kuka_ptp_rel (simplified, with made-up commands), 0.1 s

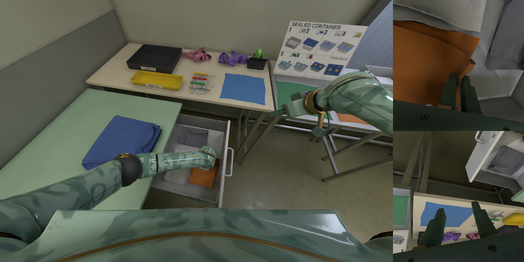R joints 37 71 -35 125 86 -82 50, 462 -315 1028, 50 17 -85, -34 94 0, 44. L joints 44 0 -92 66 39 -74 3, 409 -53 706, 37 -7 -92, 90 -21 38, 9. Torso joints 378. Base. Head 0 56. Camera 123 0 1403, 56 0 -83, 0 -100 0

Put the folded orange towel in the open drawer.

L: PTP_REL {A1 0.04, A2 -0.59, A3 -0.38, A4 -1.83, A5 -1.25, A6 1.95, A7 -0.48}
L: GRIP(7.3)
